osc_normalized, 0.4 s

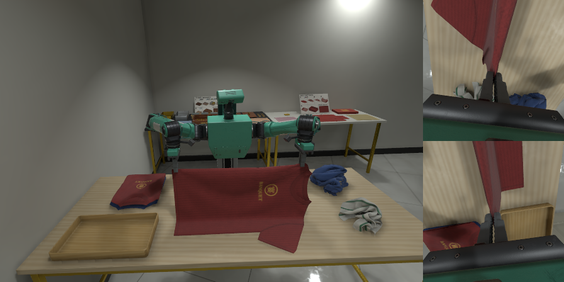R 694 -321 287, 0 1 -100, 100 0 0, 5. L 696 301 290, 0 0 -100, -100 -1 0, 4. Base. Camera 1690 -150 797, -94 1 -35, 2 100 -3

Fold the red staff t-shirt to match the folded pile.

[-0.002, 0.001, 0.002, 0.000, 0.000, 0.000, 1.00, -0.003, 0.001, 0.002, 0.000, 0.000, 0.000, 0.90, 0.000, 0.000, 0.000]
